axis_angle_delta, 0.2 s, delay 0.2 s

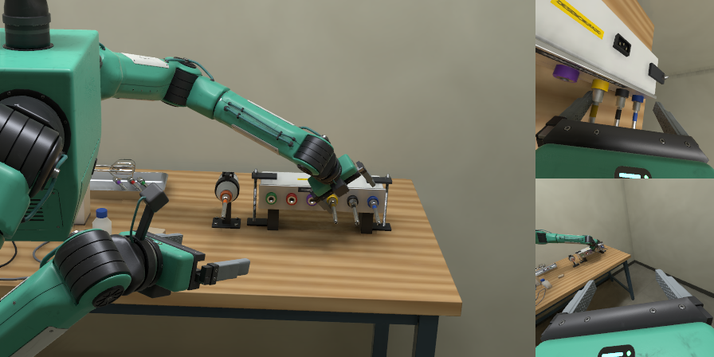R 342 -356 374, 63 74 -24, 76 -65 -1, 110. L 683 543 120, 51 54 -66, 80 -2 60, 110. Base. Camera 346 -1462 883, 6 94 -34, 100 -5 4

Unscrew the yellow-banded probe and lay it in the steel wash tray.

right position: 0.3 0.0 -0.1; rotation: 0.42 0.91 0.02 0.2
left position: 1.6 -0.2 2.7; rotation: -0.04 -1.00 -0.08 17.2; gripper: 10.8
base: 0.0 0.0 -0.1
